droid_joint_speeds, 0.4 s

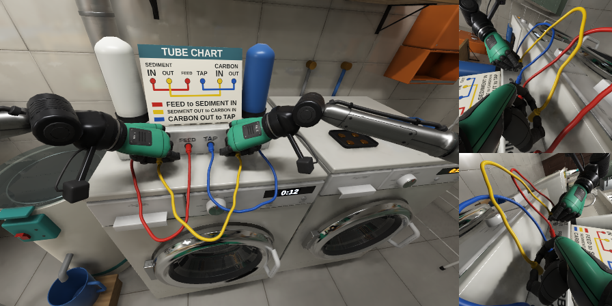R joints 109 62 -90 112 95 -43 -52, 583 -131 20, 54 -1 -84, 2 100 0, 3, tips 18 33 106, 19 58 107, 6 45 62, -10 43 56, -22 42 51. L joints 129 50 -113 112 93 -31 -37, 582 68 21, 55 1 -83, -3 100 0, 3, tips 19 -34 106, 20 -58 108, 6 -45 63, -10 -43 56, -22 -42 51. Torso joints 128. Base. Camera 218 -19 321, 76 -19 -62, -20 -98 6

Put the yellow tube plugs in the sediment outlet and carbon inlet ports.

[0.00, -0.02, 0.02, -0.05, 0.05, -0.01, -0.07, 1.00, 0.000, 0.000, 0.000, 0.000, 0.000, 0.000, 0.000, 0.000, 0.000, 0.000, 0.000, 0.000, 0.000, 0.000, 0.000, 0.01, -0.01, -0.03, -0.05, 0.11, 0.07, -0.19, 1.00, 0.000, 0.000, 0.000, 0.000, 0.000, 0.000, 0.000, 0.000, 0.000, 0.000, 0.000, 0.000, 0.000, 0.000, 0.000, -0.001, 0.000, 0.000, 0.000]
